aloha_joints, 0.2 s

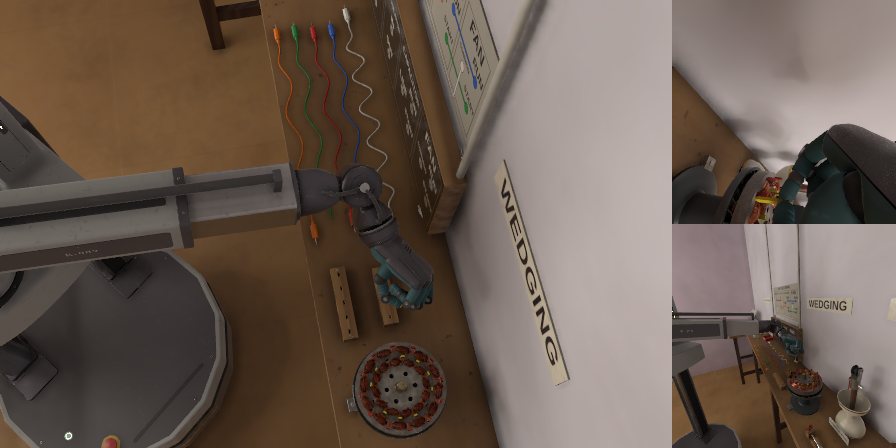R joints -51 83 141 -61 -70 29, 602 397 174, 32 -67 -67, 92 38 6, 0, tips 17 40 104, 20 53 103, 7 33 76, -8 30 69, -17 31 61. Torso joints 691. Base. Camera 694 116 1342, -22 27 -94, 77 64 0
[-0.886, 1.444, 0.141, -1.061, -1.227, 0.504, 0.00, 0.017, 0.040, 0.104, 0.020, 0.053, 0.103, 0.007, 0.033, 0.076, -0.008, 0.030, 0.069, -0.017, 0.031, 0.061, 0.691, 0.000, 0.000, 0.000]

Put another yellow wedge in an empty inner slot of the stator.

[-0.818, 1.462, 0.169, -1.069, -1.304, 0.523, 0.00, 0.017, 0.042, 0.103, 0.020, 0.051, 0.102, 0.007, 0.033, 0.077, -0.008, 0.029, 0.068, -0.016, 0.031, 0.062, 0.691, 0.000, 0.000, 0.000]
